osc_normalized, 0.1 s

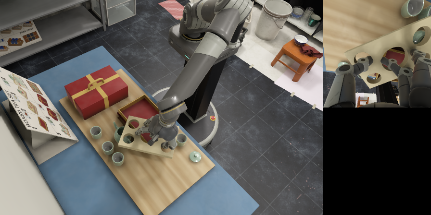R 528 361 941, 3 -8 -100, 27 -96 9, 19, tips 0 -23 175, 30 97 175, 0 19 177, -30 99 174. Camera 890 738 1909, -40 -43 -81, -80 59 8

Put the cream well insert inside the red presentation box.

[-0.019, -0.079, -0.003, 0.015, 0.008, -0.117, 0.94, 0.000, 0.000, 0.000, 0.000, -0.007, 0.004, 0.000, 0.000, 0.000, 0.000, -0.023, 0.009]
